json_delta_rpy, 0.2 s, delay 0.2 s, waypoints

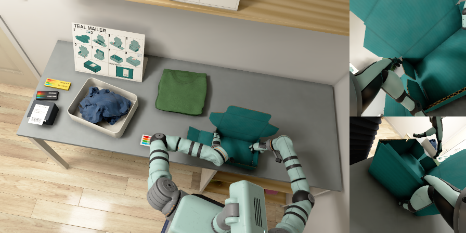R 539 -116 13, 0 0 -100, -14 99 0, 6, tips 13 26 104, 18 43 104, 4 45 104. L 451 99 75, 5 1 -100, -95 -32 -5, 81, tips 13 31 89, 17 -111 89, 3 -111 91. Base. Camera -124 168 1496, 41 13 -90, 39 -92 5

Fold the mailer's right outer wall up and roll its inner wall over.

{"right": {"position": {"x": 0.0, "y": -1.9, "z": -6.2}, "rotation": {"roll": -0.2, "pitch": 0.0, "yaw": 0.1}, "grip": 0.00, "thumb": {"thumb_x": 2.0, "thumb_y": 10.0, "thumb_z": -3.0}, "index": {"index_x": -0.3, "index_y": -3.3, "index_z": -1.0}, "middle": {"middle_x": 0.0, "middle_y": 1.0, "middle_z": 1.0}}, "left": {"position": {"x": 0.5, "y": -0.2, "z": -13.3}, "rotation": {"roll": -0.1, "pitch": 0.0, "yaw": -0.1}, "grip": 0.99, "thumb": {"thumb_x": 0.1, "thumb_y": -0.3, "thumb_z": 0.5}, "index": {"index_x": 0.7, "index_y": 0.7, "index_z": -0.4}, "middle": {"middle_x": -0.2, "middle_y": -0.1, "middle_z": 0.4}}}
